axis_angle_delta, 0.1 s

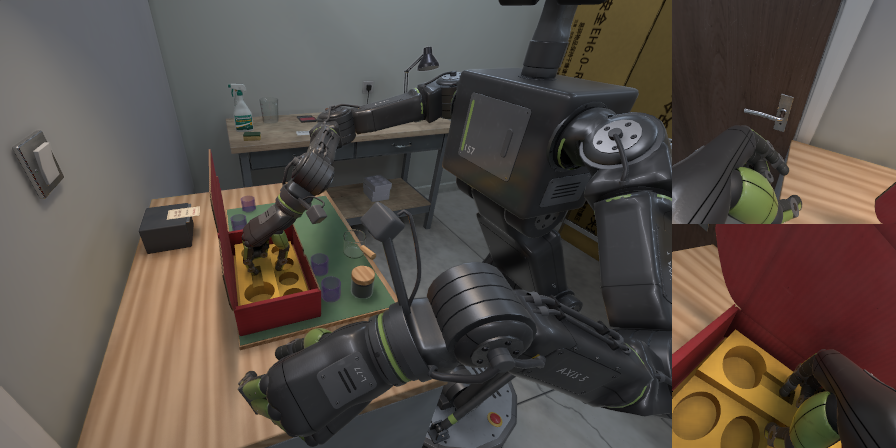R 590 -1 58, 2 -1 -100, 100 -2 2, 20, tips 15 22 124, 15 71 126, 7 44 70, -10 41 62, -21 39 57. L 620 311 184, 35 -66 -67, -88 -47 0, 14, tips 15 -26 124, 15 -67 125, 6 -44 75, -10 -40 66, -21 -39 59. Base. Camera 622 529 502, -27 -79 -54, -95 32 2

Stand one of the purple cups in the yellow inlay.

right position: -0.1 0.0 0.9; rotation: 1.00 -0.07 0.00 0.4; gripper: 2.0; thumb: 0.0 0.0 0.0; middle: 0.0 -0.1 0.4; ring: 0.0 0.0 0.2; little: 0.0 0.0 0.2
left position: 0.0 0.0 0.0; gripper: 1.5; thumb: 0.0 0.0 0.1; index: 0.0 0.0 0.0; middle: 0.0 0.0 0.0; ring: 0.0 0.0 0.0; little: 0.0 0.0 0.0
base: 0.0 0.0 0.0
